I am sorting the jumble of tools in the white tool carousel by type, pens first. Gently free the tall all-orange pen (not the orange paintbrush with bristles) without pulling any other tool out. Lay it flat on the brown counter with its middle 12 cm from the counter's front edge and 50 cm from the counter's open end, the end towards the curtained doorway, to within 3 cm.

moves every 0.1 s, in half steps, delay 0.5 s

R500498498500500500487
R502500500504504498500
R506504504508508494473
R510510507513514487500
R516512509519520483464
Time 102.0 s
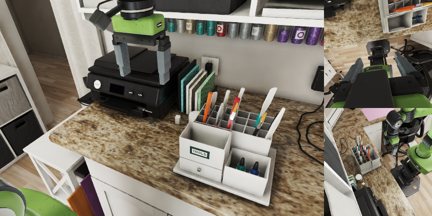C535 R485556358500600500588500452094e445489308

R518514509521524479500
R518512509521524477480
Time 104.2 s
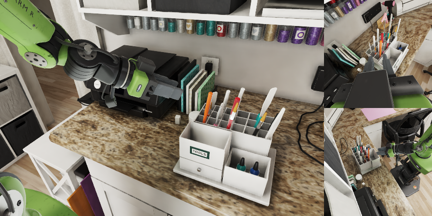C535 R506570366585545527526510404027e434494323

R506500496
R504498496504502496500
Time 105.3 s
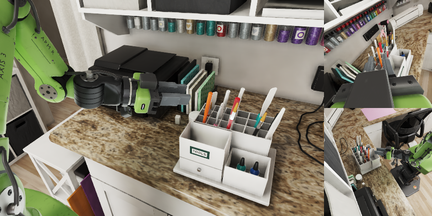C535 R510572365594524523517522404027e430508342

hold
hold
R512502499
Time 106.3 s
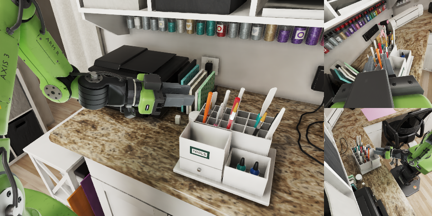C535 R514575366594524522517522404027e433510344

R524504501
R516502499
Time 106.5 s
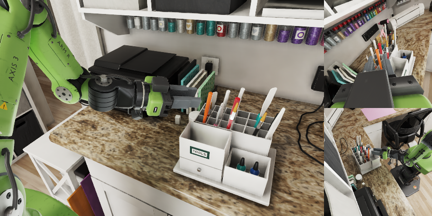C535 R519577367595524522517522404027e437513346

R510500500
R504498498
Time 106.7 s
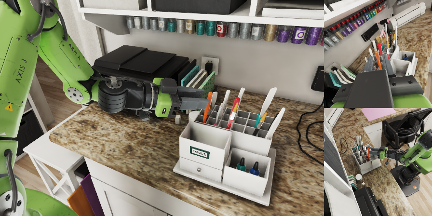C535 R524579369594524522517522404027e440514347

hold
R500498496500500502480
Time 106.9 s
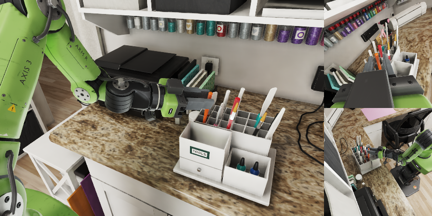C535 R526579369594524522517522404027e442515347

hold
R500498498500500500500
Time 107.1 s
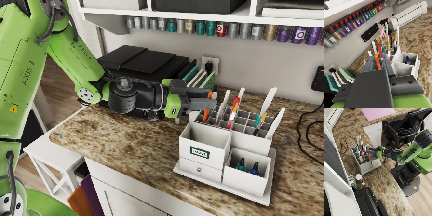C535 R528580369594524523517522404027e443515347

hold
hold
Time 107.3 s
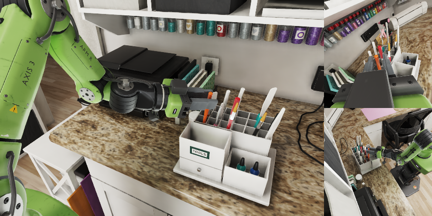C535 R528579369594524523517522404027e443515347

R500498496
hold
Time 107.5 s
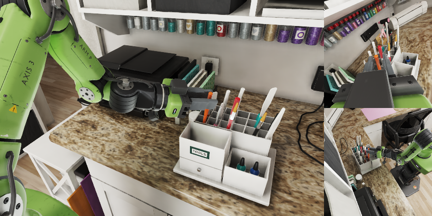C535 R528580369594525523517522404027e443515347

R502498496500500500497
R502498496498500500497
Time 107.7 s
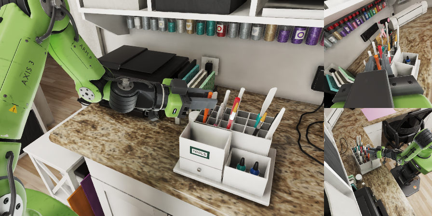C535 R528580369594524523517522404011e443515347

R500498496498500500497
R500498496500500500497
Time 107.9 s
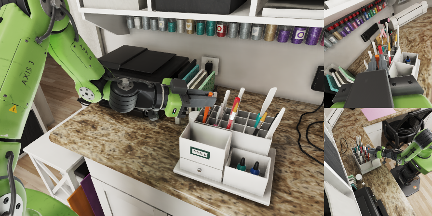C535 R527579369594524523517522404010e443515347

R502498498500500500497
R502498498500500500497
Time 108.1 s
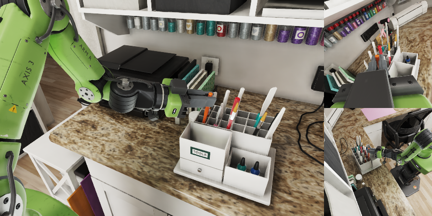C535 R527579369594524523517522404010e443515347

R502498496500500500497
R500494496500500498497
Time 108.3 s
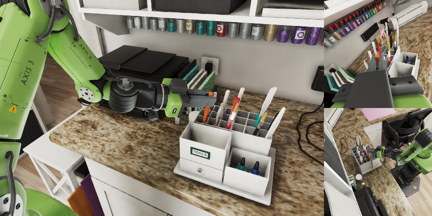C535 R527579369594525523517522404010e443515347

R500488496500500498497
R502480496500500500497
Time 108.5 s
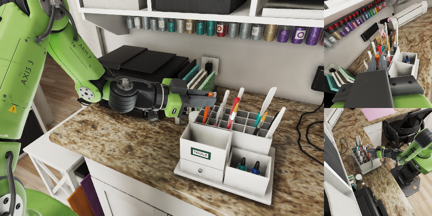C535 R527579369594525523517522404010e443515347

R502470494500500500497
R502460492500500500497
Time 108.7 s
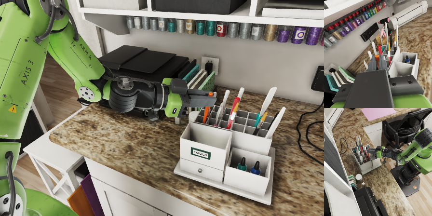C535 R528579369594525523517522404010e443514346

R504452492500500500497
R504450492500500500497
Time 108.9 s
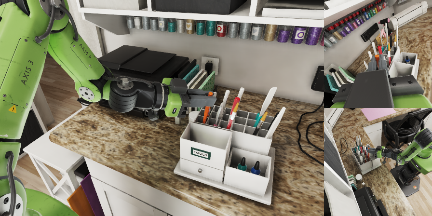C535 R527578369594524523518522404010e443514346

R504448492500500500497
R502448492500500500497
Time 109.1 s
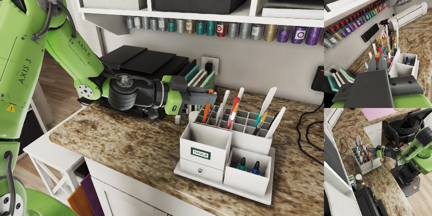C535 R528576369594524523518522404010e443512344

R502450492502500500497
R504454492502500500497
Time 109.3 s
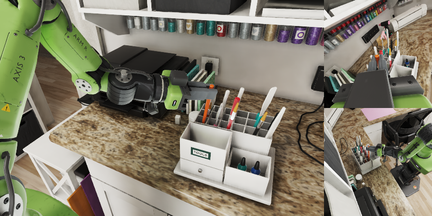C535 R528571368594524523518522404010e443507340

R504458492500500500497
R502460494500500500497
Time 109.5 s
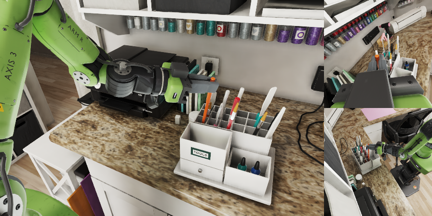C535 R528565368594524523518521404010e442504336

R502462494500500500497
R500464494500500500497
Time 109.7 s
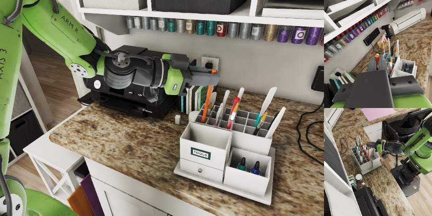C535 R528560367594524523518522404010e442500331

R496466494500500500497
R486470493502500500497
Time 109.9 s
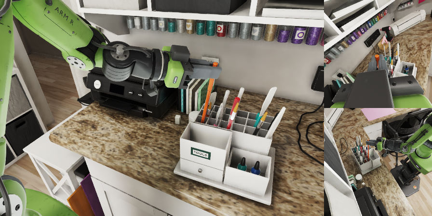C535 R529556367594524523518522404010e441498328

R476472491502500500497
R461474488500500500497
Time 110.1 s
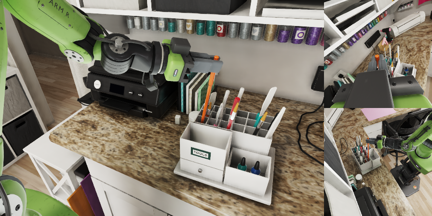C535 R529552366594524523518522404010e441496324

R449474485500502500497
R447476485500502500497
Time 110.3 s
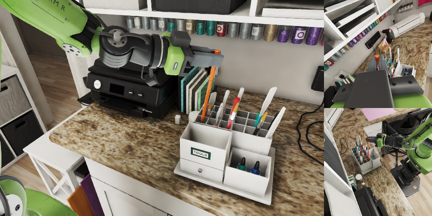C535 R528548366594524523518521404010e440494322

R451482486500500500497
R470488492500500500497
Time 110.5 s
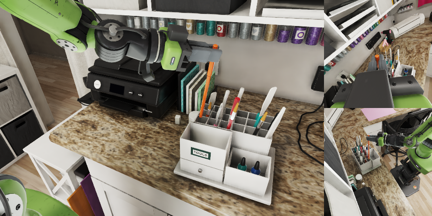C535 R526546365594524523518522404010e438493319

R490494495500502500497
R500498496500500500497
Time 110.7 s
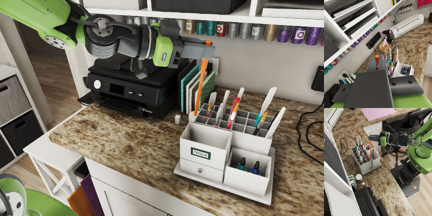C535 R520543364594524523517522404010e436491315

R502500496500500500497
R502498496500500500497
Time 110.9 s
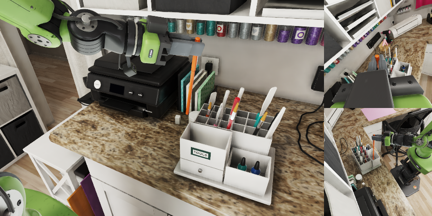C535 R515541363594525523518522404010e433490312

R498504496504504502497
R494516494508508508497
